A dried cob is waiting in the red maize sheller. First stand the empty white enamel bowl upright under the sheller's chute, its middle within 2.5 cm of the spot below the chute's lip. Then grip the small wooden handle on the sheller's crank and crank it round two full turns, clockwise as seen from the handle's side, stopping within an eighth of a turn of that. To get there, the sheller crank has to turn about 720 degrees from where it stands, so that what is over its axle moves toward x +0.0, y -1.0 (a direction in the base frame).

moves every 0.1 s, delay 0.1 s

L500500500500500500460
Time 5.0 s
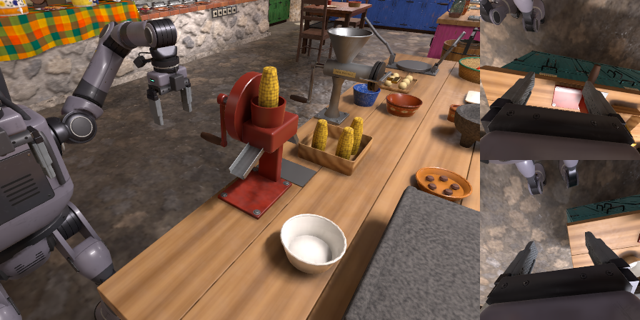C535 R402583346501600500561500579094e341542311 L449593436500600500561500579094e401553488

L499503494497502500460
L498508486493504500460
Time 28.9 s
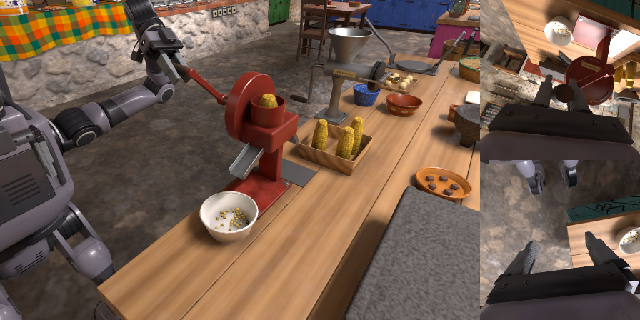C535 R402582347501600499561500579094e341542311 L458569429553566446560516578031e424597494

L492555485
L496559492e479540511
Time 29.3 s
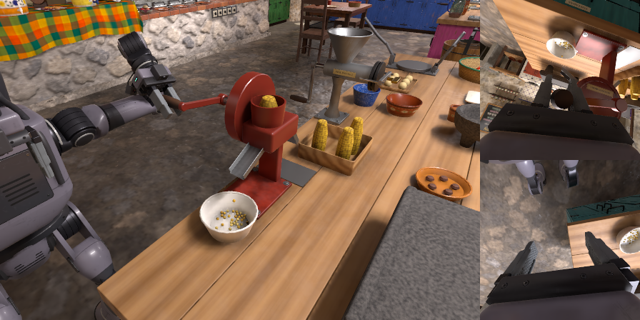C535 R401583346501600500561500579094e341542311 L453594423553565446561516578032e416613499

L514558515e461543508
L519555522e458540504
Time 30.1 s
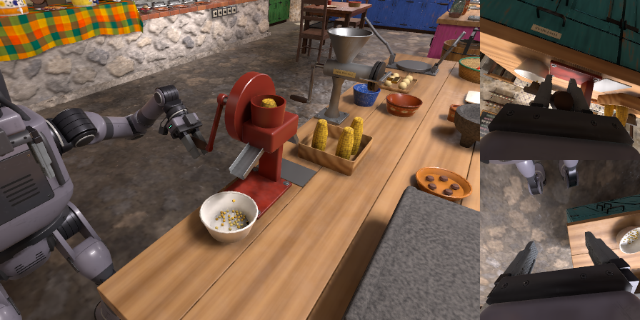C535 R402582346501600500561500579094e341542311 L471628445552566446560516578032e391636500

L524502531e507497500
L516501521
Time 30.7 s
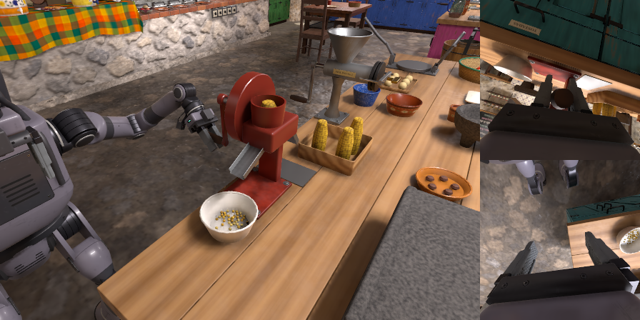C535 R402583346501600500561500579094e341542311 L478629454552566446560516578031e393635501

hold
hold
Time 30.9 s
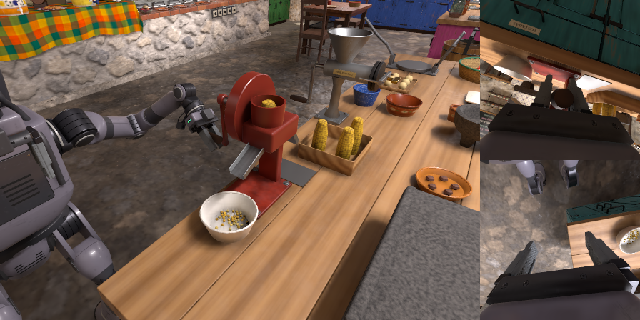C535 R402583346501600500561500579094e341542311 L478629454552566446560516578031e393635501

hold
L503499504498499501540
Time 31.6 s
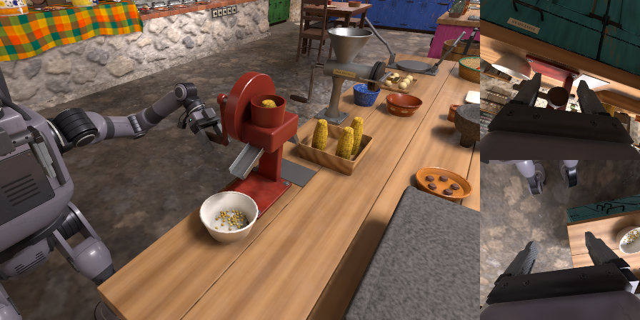C535 R402583346501600500561500579094e341542311 L479629455553566446560517578071e393634501

L499499500
L497496504
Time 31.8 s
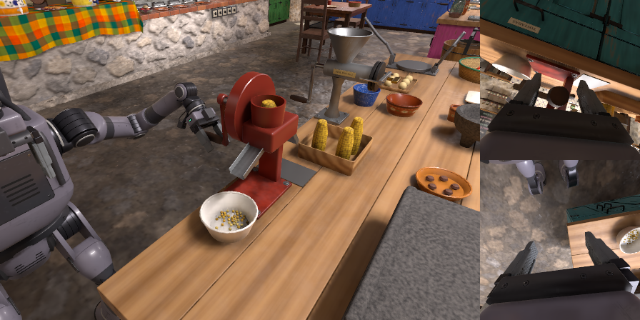C535 R402583346501600500561500579094e341542311 L478628455552566446560517578071e394634501

L492490508
L486483514
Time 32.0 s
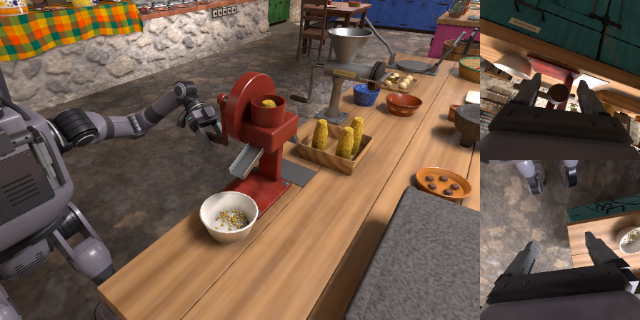C535 R402583346501600500561500579094e341542311 L476625457552566446560517578071e393634501

L482477519e498500500
L480474521
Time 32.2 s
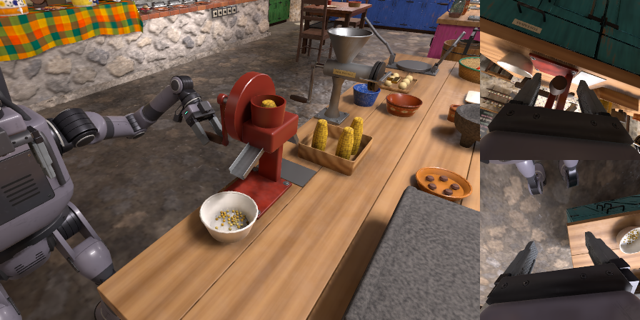C535 R402582346501600500561500579094e341542311 L473621461552566446559517579071e392634501

L480473521
L480474520
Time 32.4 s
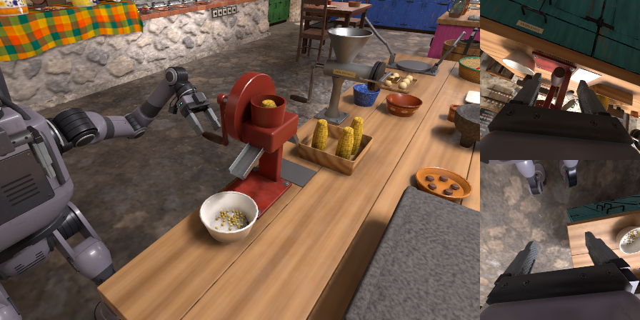C535 R402583346501600500561500579094e341542311 L468616465553566446559517579071e392633501

L481476519e494487507
L487482515e492486508
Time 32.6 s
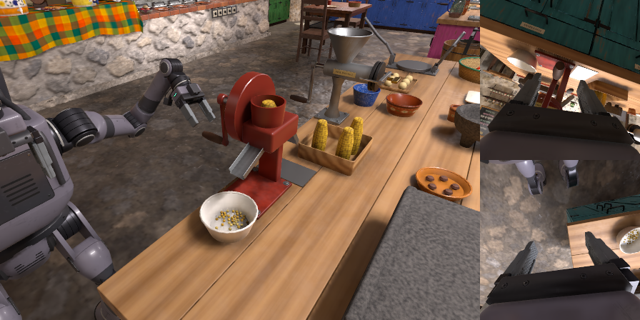C535 R402583346501600500561500579094e341542311 L463609471552566446559517579071e391631503

L492489509e494490505
L496495504
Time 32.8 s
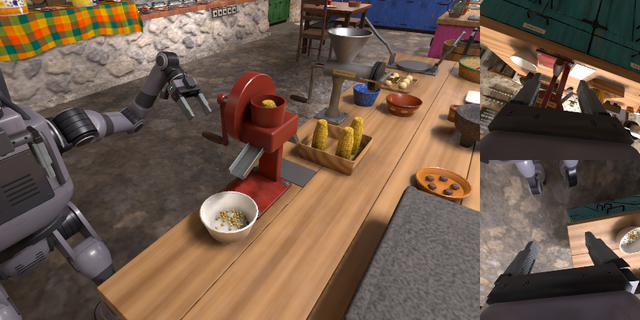C535 R402583346501600500561500579094e341542311 L462608472552566446560517579071e389628504

hold
hold
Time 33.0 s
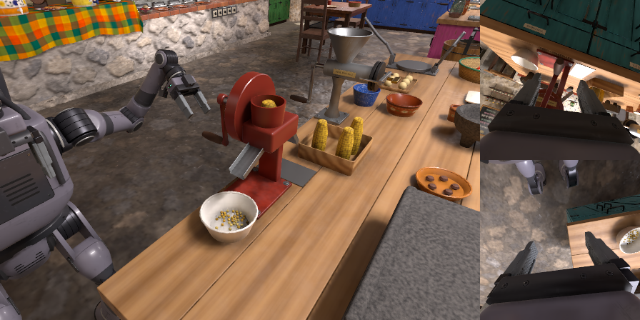C535 R402583346501600500561500579094e341542311 L462607472552566446560517579071e389628504

hold
hold
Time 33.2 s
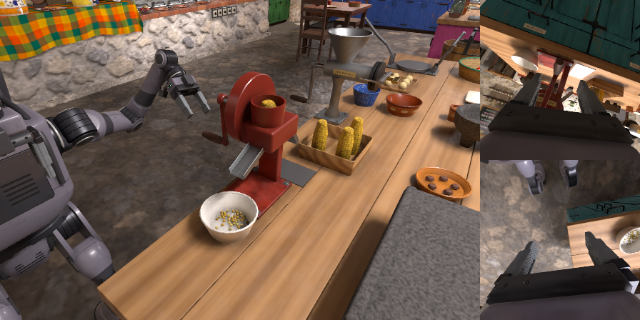C535 R402583346501600500561500579094e341542311 L462607472552566446560517579071e389628504

hold
hold
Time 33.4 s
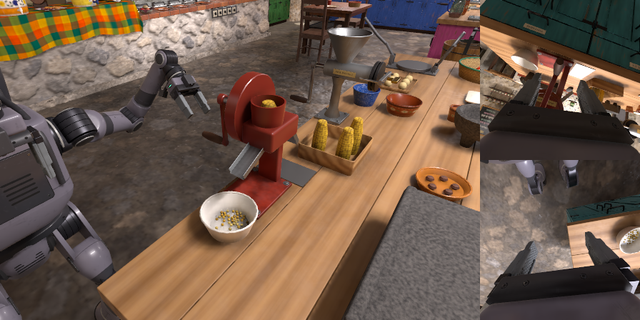C535 R402583346501600500561500579094e341542311 L462607472552566446559517579071e389628504

hold
hold
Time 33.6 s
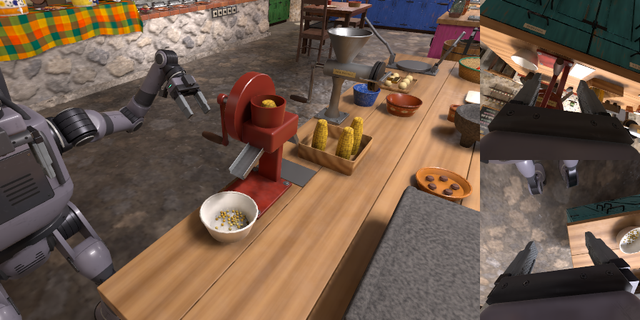C535 R402583346501600500561500579094e341542311 L462607472552566446559517579071e389628504

hold
hold
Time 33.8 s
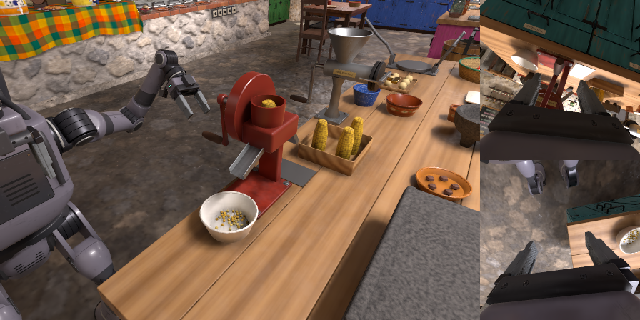C535 R402583346501600500561500579094e341542311 L462607472552566446559517579071e389628504

hold
hold
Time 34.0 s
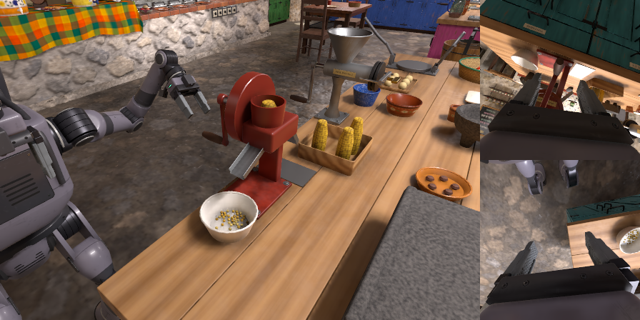C535 R402583346501600500561500579094e341542311 L462607472552566446559517579071e389628504

hold
hold
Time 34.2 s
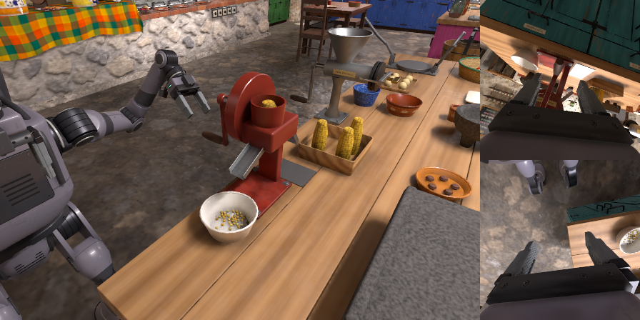C535 R402583346501600500561500579094e341542311 L462607472552566446559517579071e389628504

hold
hold
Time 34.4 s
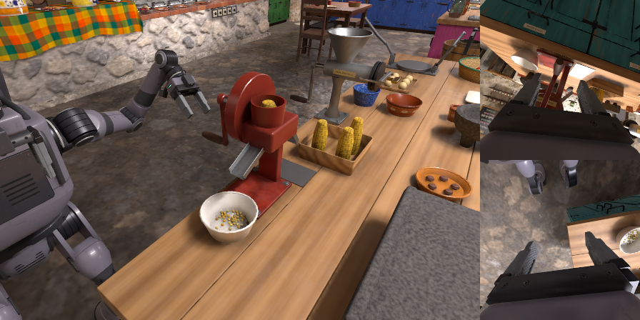C535 R402583346501600500561500579094e341542311 L462607472552566446560517579071e389628504

done
